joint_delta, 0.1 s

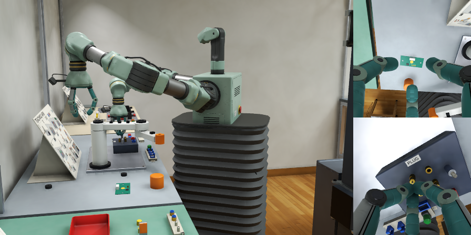R joints 97 12 -101 80 -111 98 -22, 540 -18 95, 0 0 -100, -52 -86 0, 0, tips 0 -5 146, 7 5 148, -7 5 147. L joints 138 69 -117 84 -132 142 -69, 419 520 297, 0 0 -100, 89 -45 0, 45, tips 0 30 147, 26 -15 146, -26 -15 146. Torso joints 334. Base. Camera -338 1688 522, 31 -93 -18, -95 -31 -1

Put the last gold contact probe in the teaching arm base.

R507502501500504506499500t500501499i496498497m504498498 L500500500500500500500501t500500500i500500500m500500500 B500500500
